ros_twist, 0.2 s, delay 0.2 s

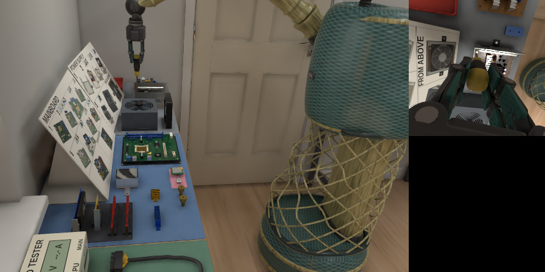R 936 -284 212, -1 -1 -100, -100 8 1, 28. Base. Camera 808 1332 638, -12 -88 -45, -99 10 7

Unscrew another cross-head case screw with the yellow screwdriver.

twist: {linear: {x: 0.004, y: -0.003, z: 0.003}, angular: {x: 0.02, y: 0.01, z: -1.79}}
gripper: {position: 0.000}
cmd_vel: {linear: {x: 0.000, y: 0.000}, angular: {z: 0.00}}
